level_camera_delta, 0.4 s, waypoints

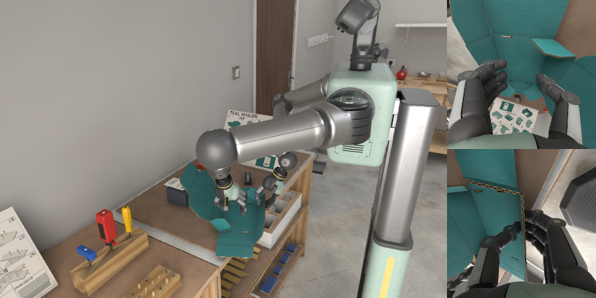R 141 781 1174, -43 90 5, 89 43 -12, 0, tips 0 -7 144, 23 8 146, 0 7 146, -23 7 146. L 14 708 1046, 19 92 35, -98 13 17, 50, tips 0 35 145, 23 -33 147, 0 -33 147, -23 -33 147. Base. Camera 1654, -1 40 92, 100 3 0

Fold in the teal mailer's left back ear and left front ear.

R500500500500500500500t500528482i500486494m500483491r500483491 L527503457506496513501t500501500i500500500m500500500r500500500 B500500500
